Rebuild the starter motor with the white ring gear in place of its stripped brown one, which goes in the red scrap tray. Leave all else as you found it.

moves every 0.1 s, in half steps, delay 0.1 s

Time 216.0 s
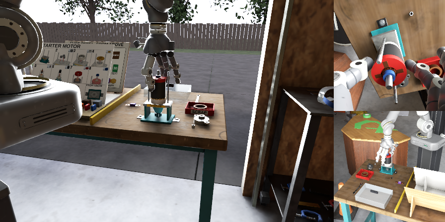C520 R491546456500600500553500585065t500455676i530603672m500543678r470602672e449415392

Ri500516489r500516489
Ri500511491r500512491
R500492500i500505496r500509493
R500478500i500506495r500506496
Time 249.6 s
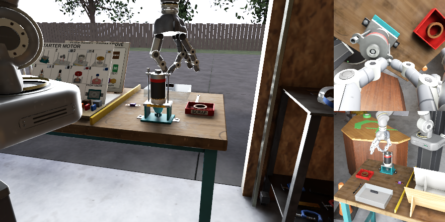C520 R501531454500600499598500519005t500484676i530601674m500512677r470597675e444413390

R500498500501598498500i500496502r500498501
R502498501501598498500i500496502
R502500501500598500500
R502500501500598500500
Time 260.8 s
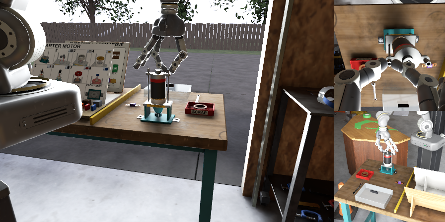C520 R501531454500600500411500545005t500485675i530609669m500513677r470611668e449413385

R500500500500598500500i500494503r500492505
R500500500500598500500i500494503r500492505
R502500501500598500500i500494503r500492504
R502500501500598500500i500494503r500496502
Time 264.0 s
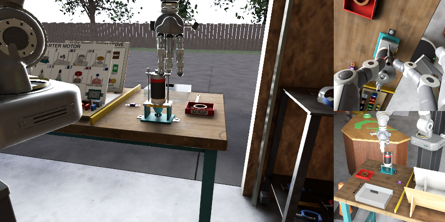C520 R501530453501600500534500406015t500479676i530601673m500517678r470602673e441412392

R500500500499402502500i500518488r500519488
R500500500499402502500i500513490m500501500r500513490
R502500501500402500500i500509492r500509493
R500500500502402501500i500506495
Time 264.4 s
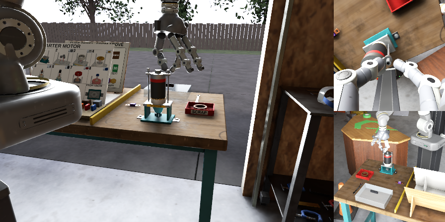C520 R501530454501600500590499456016t500480676i530621660m500519678r470620661e442413391

R497500500499402502500r500505496e513500490
R497500500500402500500
R500502500500404500500r500502498
R497502500500404500500
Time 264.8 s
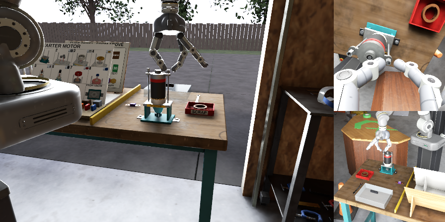C520 R501530454500600500596500529016t500480676i530624657m500519678r470624657e444413389

R500500500500402500500
R500498500500402500500
R500498500499402502500
R500500500499402502500
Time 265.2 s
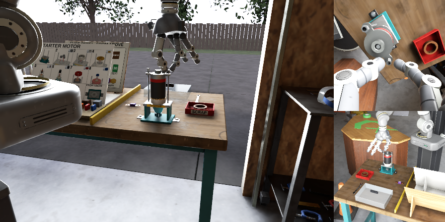C520 R501530454500600500557500582016t500479676i530624657m500519678r470624657e446413388

R500500500500402500500i500501500
R500500500500402500500
R498500499500404500500
R500500500500404500500
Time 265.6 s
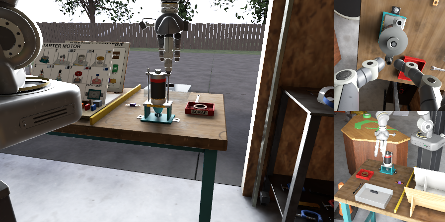C520 R501530454500600500476500597016t500479676i530624657m500519678r470625657e447413387

R500500500500402500500
R498500499500402500500
R498500499500402500500t500504500m500496500e513502487
R500502500500400500500t500505500m500495500
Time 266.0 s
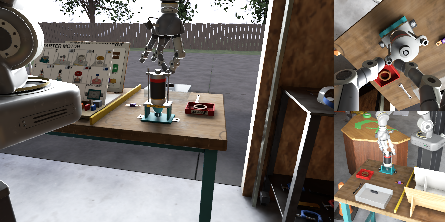C520 R500530454500600500416500554015t500480676i530624658m500518678r470625657e449413384

R501506498500402500500t500505500
R500504500500434500500t500502499m500498499
R500502500500474500500t500504498i500499501m500495498r500497503
Rt500507497i500495504m500489496r500493506
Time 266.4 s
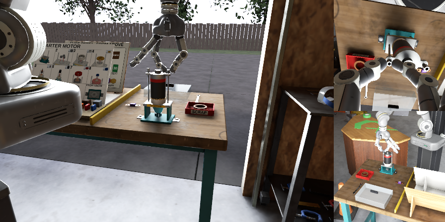C520 R501531454500600500400500506007t500483675i530624658m500514677r470624657e451414383

Rt500509497i500491507m500487495r500493506
R500500500500504500500t500508497i500492507r500492506
R500500500500536500500t500508497i500492506m500487495r500492506
R500500500500576500500i500492505r500492506
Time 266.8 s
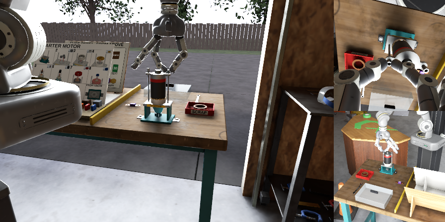C520 R501531454500600500402500518005t500485675i530614666m500513677r470615665e450414384

R500500500500594500500i500492505r500492505
R502500501500598500500i500492505r500492505
R502500501500598500500i500492505r500493504
R502500501500598500500i500492504r500493504
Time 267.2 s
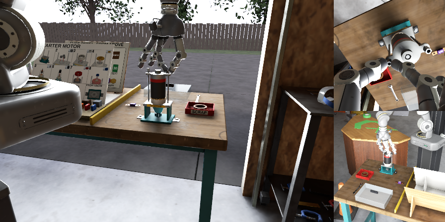C520 R501531454500600500432500574005t500485675i530605671m500513677r470606671e448413386

R502500501500598500500
R502500501500598500500i500496502r500495502
R502500501500598500500i500496502r500496502
R502500501500598500500
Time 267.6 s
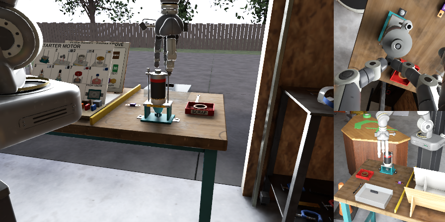C520 R501531454500600500511500599005t500484675i530598675m500512677r470599675e447413388

R502500501500598500500m500488495r500496502
R503500500500598500500
R501500498500598500500
R501500498501596498500
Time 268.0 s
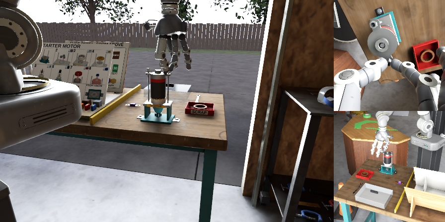C520 R501531454500600500577501564005t500484675i530595676m500512677r470595676e445413389

R501500498501598498500
R501500498500598500500
R503500500500598500500
R501500498500598500500e499500502
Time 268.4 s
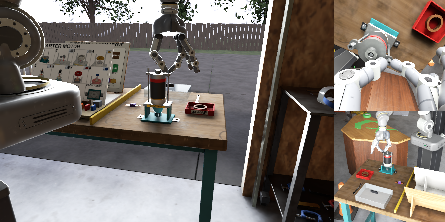C520 R501531454500600500600500494005t500484675i530595676m500512677r470595676e443413391

R501500498500598500500
R500500500500598500500
R500500500500598500500
R500500500500596500500
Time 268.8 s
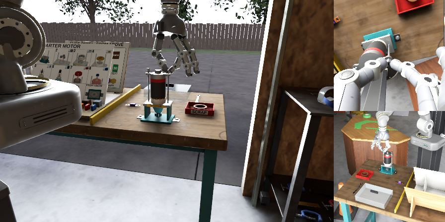C520 R501531454500600500568500427005t500484675i530595676m500512677r470595676e442413391

R500500500500598500500
R500500500500598500500
R500500500498598499500
R500500500498598499500
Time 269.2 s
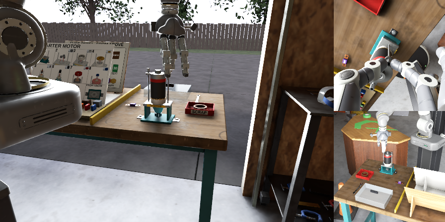C520 R501531454500600500509500400005t500484675i530595676m500512677r470595676e441413393

R500500500500598500500
R500498500500586500500t500506498m500492497
R500496500500548500500t500501499m500498499
R500494500500500500500t500499500m500501500
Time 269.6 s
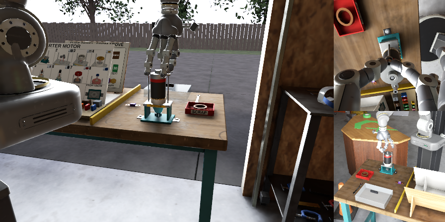C520 R501531454500600500445500416005t500484675i530595676m500513677r470595677e439412394

R501496498500450500500t500497500m500502500
R501498498500414500500t500496500m500503500
R500500500500402500500
R499500502500402500500i500511494m500503500r500511494
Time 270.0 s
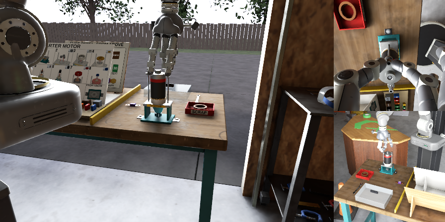C520 R501530454500600500495500400012t500481675i530595676m500516678r470595677e440412393

R500500500500402500500i500517491m500503500r500517491e510500490
R503500500500402500500t500499500i500520487r500517490
R503500500500402500500i500515490r500516489
R499500502500402500500i500511492r500512491
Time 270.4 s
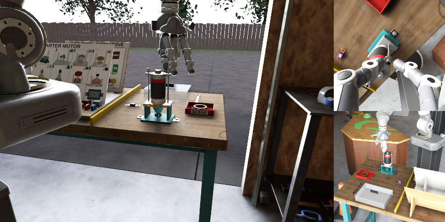C520 R501530454500600500558500418015t500480675i530613666m500518678r470612667e442412391

R499500502500402500500i500508493r500510492
R500500500500402500500r500506495
R498502499499404502500t500499501i500503497
R498500499499402502500r500502498
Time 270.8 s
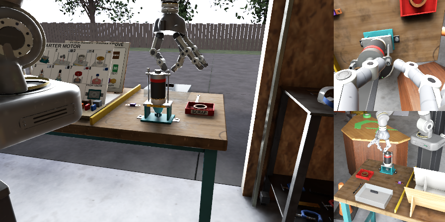C520 R501530454500600500599500490015t500481675i530623658m500519678r470623658e443412390

R500500500500402500500t500498501i500501499
R500500500500402500500t500497501
R499500502500402500500r500503497
R500500500500404500500t500499500
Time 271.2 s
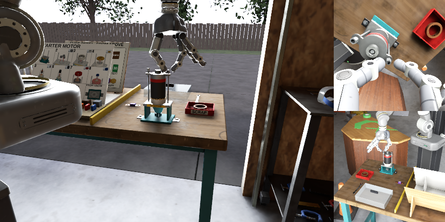C520 R501530454500600500579500562016t500479676i530624657m500519678r470622659e444413389

R500500500500404500500
R500500500499402502500e513502490
R500500500499402502500
R500500500500402500500
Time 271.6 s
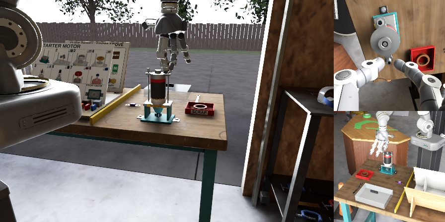C520 R501530454500600500524500597017t500478676i530624657m500519678r470622659e446413387

R499500502500402500500
R498500499500404500500
R500500500500402500500
R500498500500402500500
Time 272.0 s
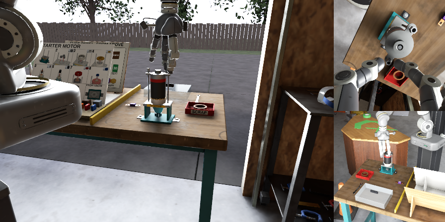C520 R501530454500600500443500582017t500478676i530624657m500519678r470622659e448413386

R498500499500404500500t500503500m500498500r500502498
R501504498500402500500t500505500m500496500
R501506498500400500500
R500504500500430500500t500505500m500496500r500503497
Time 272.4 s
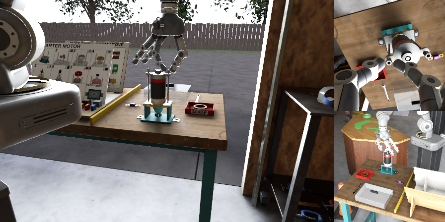C520 R501531454500600500402500520010t500482676i530624657m500515677r470621660e449413384

R498502499500472500500t500501500m500499500r500503497
Rt500503498i500497503m500495498r500501499
Rt500506497i500494505m500490496r500497502
Rt500508496i500492506m500488495r500494505
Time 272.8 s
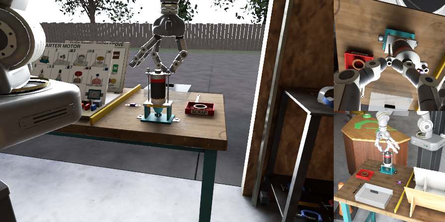C520 R501531454500600500400500507006t500484675i530622659m500513677r470619662e450413384

R500500500500530500500t500508497i500492506r500493505
R500500500500570500500t500504499i500492506m500493498r500495504
R502500501500594500500t500503500i500492505m500496499r500497502
R502500501500598500500t500504499i500492505m500494498r500496503
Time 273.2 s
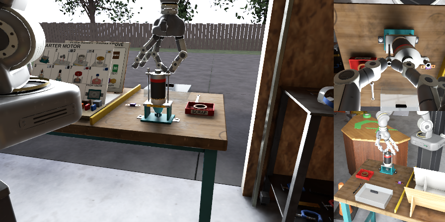C520 R501531454500600500409500541005t500484675i530613666m500513677r470611668e449413385

R500500500500598500500t500505498i500492505m500492497
R500500500500598500500t500506497i500493504m500490496
R502500501500598500500t500507497i500493504m500488495r500499500e499500504
R502500501500598500500t500508497i500493504
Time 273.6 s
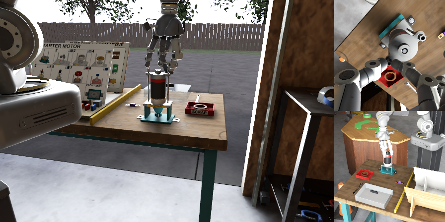C520 R501531454500600500462500593005t500484675i530604671m500513677r470608670e447413387

R502500501500598500500i500494503m500488495
R502500501500598500500i500494503r500503498
R502500501500598500500
R500500500500598500500
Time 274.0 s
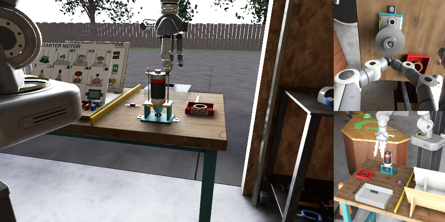C520 R501531454500600500545500589004t500484675i530596675m500512677r470603673e446413388

R500500500500598500500
R501500498500598500500
R501500498501598498500
R500500500501598498500
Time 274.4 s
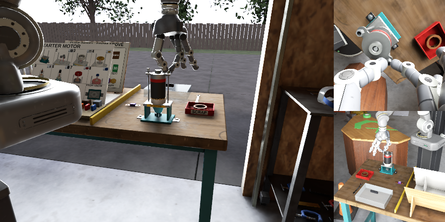C520 R501531454500600500591500542004t500484675i530595676m500512677r470604673e444413390

R500500500500598500500
R502500501500598500500
R500500500500596500500
R500500500500596500500
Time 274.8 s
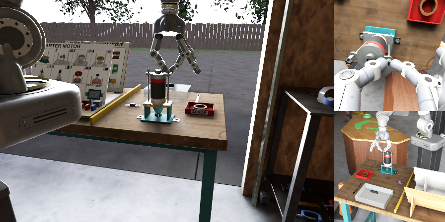C520 R501531454500600500591500460004t500484675i530595676m500512677r470604673e442413391

R500500500500598500500
R500500500500598500500
R500500500500598500500
R500500500500598500500e497500500
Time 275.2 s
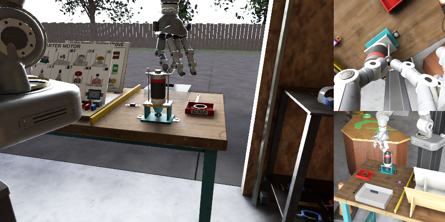C520 R501531454499600500539500408004t500484675i530595676m500512677r470604673e441413393

R500500500498598499500
R500500500498598499500
R500500500500598500500
R500500500501588498500t500506498m500492497r500503498
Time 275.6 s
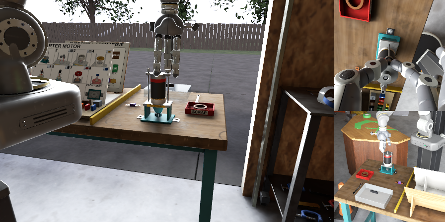C520 R501531454500600500473500404004t500485675i530595676m500512677r470604673e440413393

R500496500500552500500t500502499m500498499r500501499
R500494500500506500500t500499500m500501500r500501500
R503496500500454500500t500497500m500502500
R501500498500416500500t500496500m500503500r500502499
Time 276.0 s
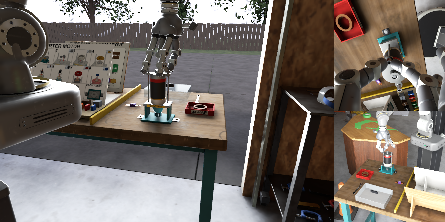C520 R501530454500600500450500413006t500484675i530595676m500514677r470603674e439412393

R500500500500404500500
R500500500500402500500t500497500i500511494m500503500r500508495
R500500500500402500500i500517491m500503500r500513490
R500500500500402500500i500517490m500502501r500511492
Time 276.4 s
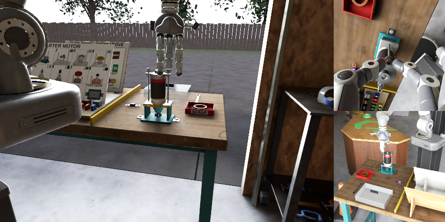C520 R501530454500600500522500402013t500480675i530600673m500517677r470608670e441412392

R502500501500402500500i500515490m500502501r500509493
R502500501500402500500i500513490r500509492
R500500500500402500500i500510492r500508493
R500500500500402500500i500507495
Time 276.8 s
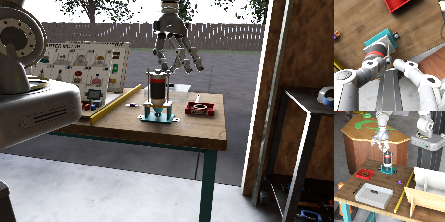C520 R501530454500600500588500452015t500480675i530621660m500519678r470622659e442413391

R498500499500402500500t500499501e513500490
R498500499500402500500t500498501
R498500499499402502500t500497501
R499500502499402502500t500497501
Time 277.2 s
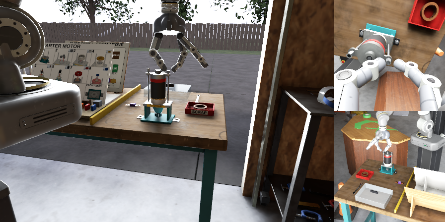C520 R501530454500600500599500517015t500480675i530625657m500519678r470624657e444412389

R502500501500404500500t500499500
R500500500500404500500
R500500500500402500500
R500500500500402500500
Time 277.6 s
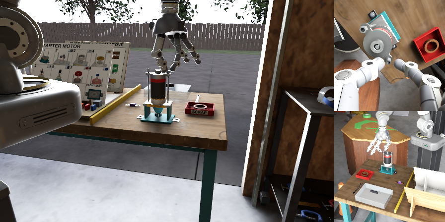C520 R501530454500600500552500585017t500479676i530625657m500519678r470624657e445413388

R500500500500402500500
R498500499500402500500
R497500500500404500500
R500500500500404500500
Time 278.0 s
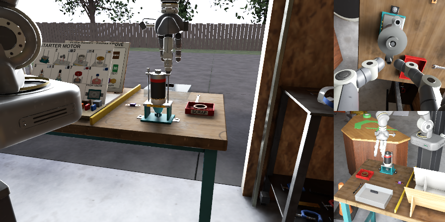C520 R501530454500600500489500599017t500479676i530625657m500519678r470624657e446413387

R500500500500402500500
R500498500500402500500
R500500500500402500500t500502500m500497500
R500502500500402500500t500505500m500495500e516504489
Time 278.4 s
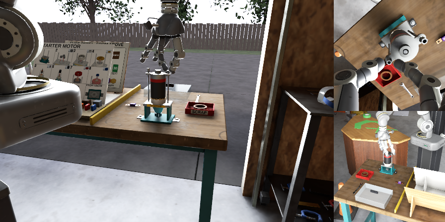C520 R501530454500600500418500557016t500479676i530625657m500518678r470624657e448413385

R498504499498400499500m500495500
R500504497500426500500t500505500m500496500
R500502500500468500500t500501499m500498499
R500502500t500503498i500497503m500493497r500496503
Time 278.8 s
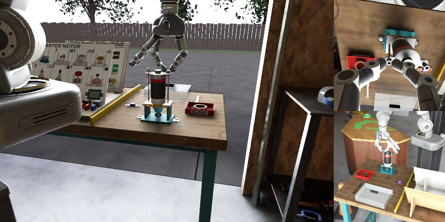C520 R501531454500600500400500508007t500483676i530625657m500514678r470624657e450413384

Rt500506497i500493506m500488495r500493506
Rt500507497i500493506m500487494r500492506
R502500501500526500500t500507498i500492506r500492506
R502500501500568500500i500492506m500488495r500492506
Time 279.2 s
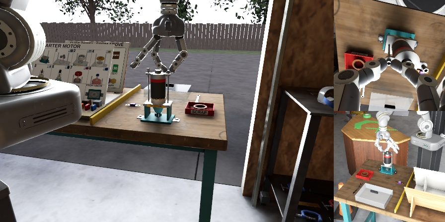C520 R500531454500600500401500515004t500484675i530617663m500512677r470616664e450413384

R502500501500592500500i500492506r500492505
R502500501500598500500t500507497i500492505r500492505
R502500501500598500500i500492505r500492505
R503500500500598500500i500494504r500492505
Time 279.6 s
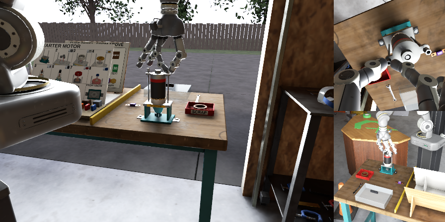C520 R501531454500600500430500571004t500484675i530608670m500512677r470607669e448413386

R502500501500598500500i500493504r500492505
R500500500500598500500i500495503m500487495r500491504
R501500498500596500500i500498501
R503500500500596500500i500498501m500488495r500496502
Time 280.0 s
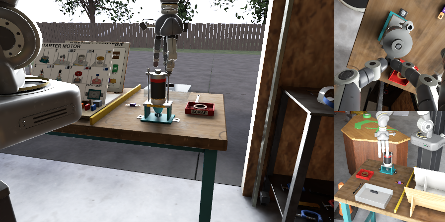C520 R501531454500600500498500600004t500484675i530601674m500512677r470597675e446413388

R503500500500598500500
R501500498500598500500
R500500500501598498500
R500500500501598498500
